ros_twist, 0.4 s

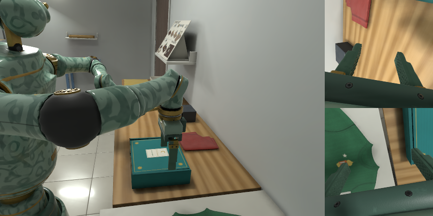R 549 -216 209, 0 0 -100, 0 100 0, 110. L 482 234 158, 70 1 -71, -71 0 -70, 60. Base. Camera 424 -746 572, 18 91 -37, 98 -17 4

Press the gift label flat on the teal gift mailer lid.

finished: true
